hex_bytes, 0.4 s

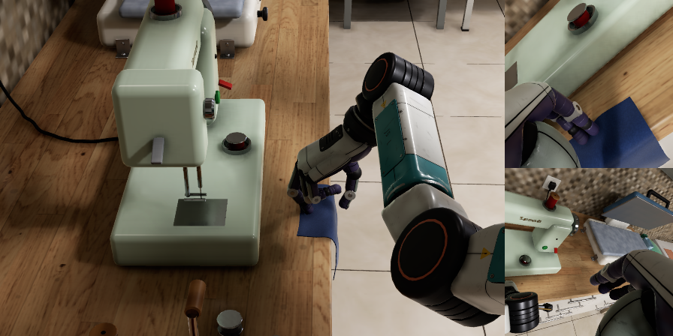R 257 243 855, 0 100 0, -65 0 76, 93, tips 15 -10 122, 21 103 119, 4 105 123, -13 105 119, -28 101 98. L 88 686 901, 8 100 -2, 100 -8 -4, 38, tips 15 -21 122, 24 -75 124, 7 -74 123, -8 -31 78, -18 -33 70. Camera 704, -2 57 82, 100 3 0

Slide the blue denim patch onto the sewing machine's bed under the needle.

8008008008008008000008008008008008008008008008008008008008008008008008008008008008008FD8008008007FC7F37FD800800800800800800800800800
